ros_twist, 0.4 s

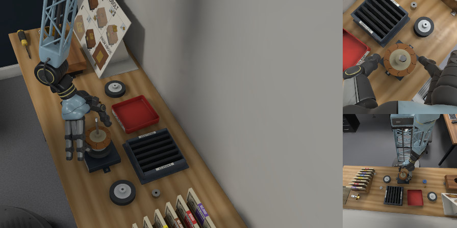R 525 -6 919, 33 -42 -84, -78 -62 0, 103, tips 0 -65 176, 30 125 157, 0 62 178, -30 122 159. Camera 297 -812 1944, 37 57 -74, 89 -45 9

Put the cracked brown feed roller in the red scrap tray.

twist: {linear: {x: -0.003, y: 0.000, z: -0.006}, angular: {x: 0.00, y: 0.00, z: 0.00}}
gripper: {position: 0.093}
thumb: {thumb_x: 0.000, thumb_y: 0.022, thumb_z: 0.000}
index: {index_x: 0.000, index_y: 0.000, index_z: 0.000}
middle: {middle_x: 0.000, middle_y: -0.011, middle_z: 0.000}
ring: {ring_x: 0.000, ring_y: -0.001, ring_z: 0.003}
